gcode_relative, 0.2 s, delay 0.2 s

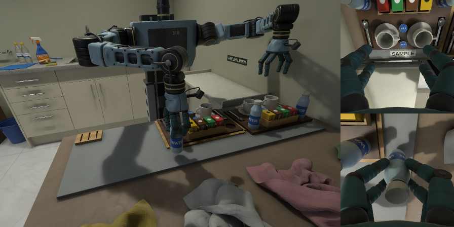R 539 -111 119, 1 0 -100, 100 1 1, 22, tips 19 -19 130, 19 19 130, -19 19 130, -19 -19 130. L 390 398 222, 0 0 -100, -5 -100 0, 79, tips 19 48 131, 19 -47 132, -19 -48 131, -19 48 131. Base. Camera 984 -259 420, -86 25 -45, 30 95 -4

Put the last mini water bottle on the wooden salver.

T1 G91 G1 X-2.4 Y6.8 Z27.3 A0.0 B0.0 C4.1 S6.8
T2 G91 G1 X0.0 Y0.0 Z0.0 A0.0 B0.0 C0.0 S79.4
